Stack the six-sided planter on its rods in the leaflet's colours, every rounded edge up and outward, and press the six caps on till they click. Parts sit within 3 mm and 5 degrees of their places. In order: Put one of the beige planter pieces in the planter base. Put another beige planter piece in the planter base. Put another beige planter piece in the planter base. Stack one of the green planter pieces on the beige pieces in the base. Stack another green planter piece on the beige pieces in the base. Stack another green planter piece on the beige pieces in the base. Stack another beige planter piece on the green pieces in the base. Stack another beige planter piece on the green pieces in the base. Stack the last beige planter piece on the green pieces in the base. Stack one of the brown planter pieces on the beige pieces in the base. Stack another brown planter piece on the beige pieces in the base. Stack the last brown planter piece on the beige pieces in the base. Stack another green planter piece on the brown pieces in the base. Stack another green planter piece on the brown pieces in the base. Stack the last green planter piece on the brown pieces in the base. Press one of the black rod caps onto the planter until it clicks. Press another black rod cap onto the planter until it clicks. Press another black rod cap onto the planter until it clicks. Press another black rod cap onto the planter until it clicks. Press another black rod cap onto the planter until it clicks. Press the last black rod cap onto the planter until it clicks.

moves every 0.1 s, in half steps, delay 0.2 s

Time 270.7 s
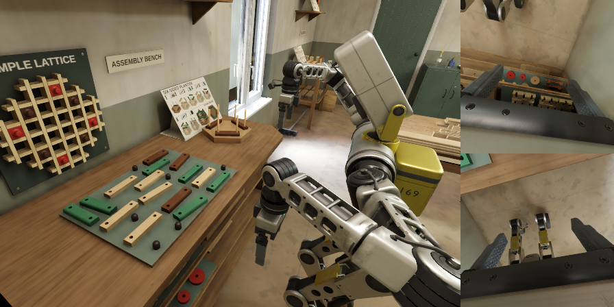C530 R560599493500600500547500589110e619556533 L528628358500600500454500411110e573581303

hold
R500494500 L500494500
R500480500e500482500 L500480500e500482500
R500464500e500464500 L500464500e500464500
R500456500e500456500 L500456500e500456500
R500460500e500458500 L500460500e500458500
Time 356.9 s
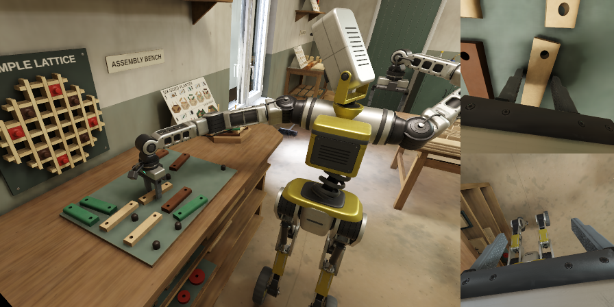C530 R677588521500600500589500454110e717545462 L431655436500600500419500559048e485597483

hold
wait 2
L500468500
L502438507
L511422537500498500500
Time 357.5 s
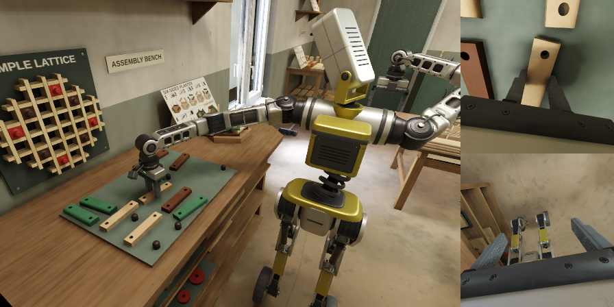C530 R677588521500600500589500454110e717545462 L431655436500600500419500559035e485597483

L524424570500496500500
L531440596500490500500
L537460611500482497500
L539470618500474497500
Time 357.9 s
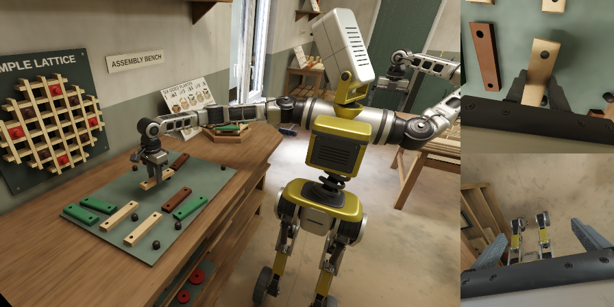C530 R677588521500600500589500454110e717545462 L433640444499600500418499558035e484591495

L539470618501472498500
L539470618501470498500
L539470618500468497500
L539472618500468497500
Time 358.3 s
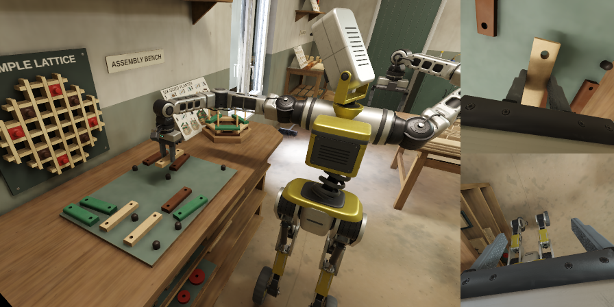C530 R677588521500600500589500454110e717545462 L441632469499600500410499543035e491581522

L539472618501468498500
L539470618501466498500
L539470618501464498500
L537472617500464500500
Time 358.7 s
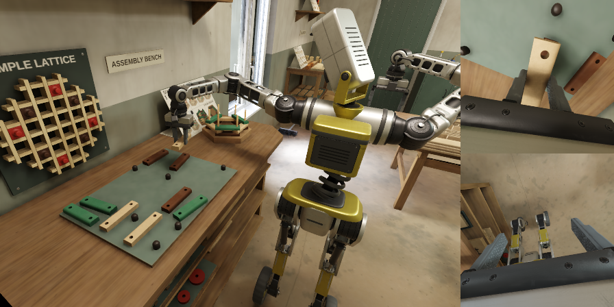C530 R677588521500600500589500454110e717545462 L449625495499600500402499520035e506568541

L537472617500464500500e575496547
L537470617501466498500
L537472617501466498500
L537474617501466498500
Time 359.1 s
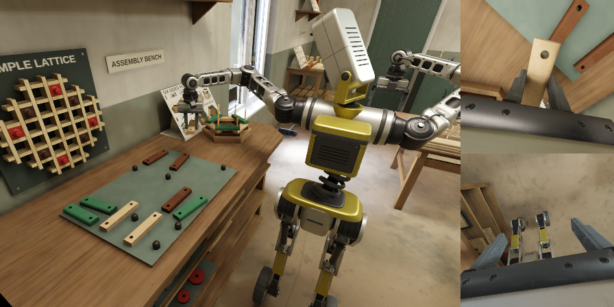C530 R677588521500600500589500454110e717545462 L458619521499600499400499492035e523564553

L539478618501468498500
L538484620501470498500
L538490620500472500500
L536494615502474501500
